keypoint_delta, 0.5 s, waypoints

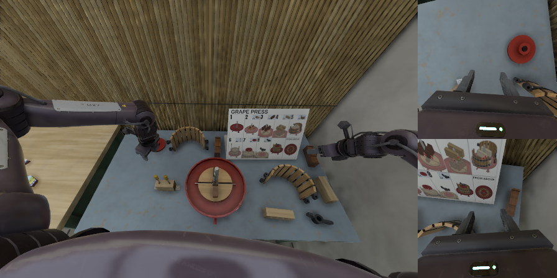R 500 539 361, -6 86 50, 98 -4 18, 58. L -296 589 379, -27 96 10, 34 0 94, 57. Base. Camera 733, 0 78 62, 100 0 0

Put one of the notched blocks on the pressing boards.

R579549508529510499530516447 L497501503497499501500499500
